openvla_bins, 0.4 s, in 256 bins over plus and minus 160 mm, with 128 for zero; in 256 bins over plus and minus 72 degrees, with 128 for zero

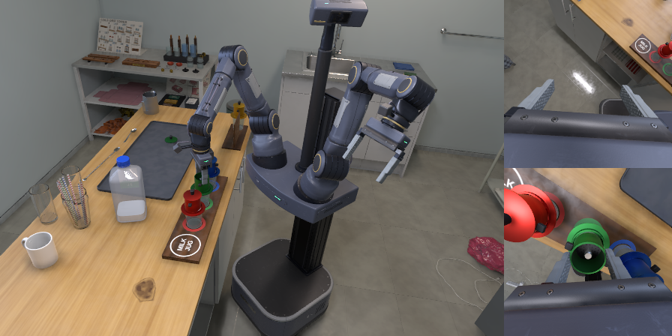R -196 33 1401, -6 82 57, -45 -53 72, 56. L 296 -4 955, -52 83 21, -54 -51 68, 110. Base. Camera 992, 6 -82 -57

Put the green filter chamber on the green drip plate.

128 128 128 128 128 128 163 128 128 128 128 128 128 255 128 128 128
